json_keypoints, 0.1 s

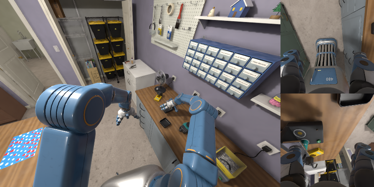R 602 -466 127, 43 23 -87, -17 97 17, 115, tips 0 -71 116, 15 70 117, -15 70 117. L 446 -39 294, 0 0 -100, 0 -100 0, 115, tips 0 72 116, 15 -71 117, -15 -71 117. Camera 62 -23 862, 72 -20 -66, -27 -96 0
{"right": {"points": [549.8, -493.8, 231.2, 613.5, -530.9, 115.0, 590.2, -400.5, 138.5], "thumb": [0.0, -71.1, 116.0], "index": [15.3, 70.5, 117.4], "middle": [-15.3, 70.5, 117.4]}, "left": {"points": [446.2, -39.5, 414.4, 446.0, -106.7, 294.4, 446.1, 27.9, 294.4], "thumb": [0.0, 72.0, 115.6], "index": [15.2, -70.7, 117.3], "middle": [-15.2, -70.7, 117.3]}}

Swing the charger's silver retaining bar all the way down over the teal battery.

{"right": {"points": [547.5, -488.4, 256.0, 611.9, -530.4, 141.9, 588.4, -399.0, 159.7], "thumb": [0.0, -70.7, 116.6]}, "left": {"points": [445.9, -39.2, 414.6, 445.9, -106.5, 294.6, 445.9, 28.1, 294.6]}}
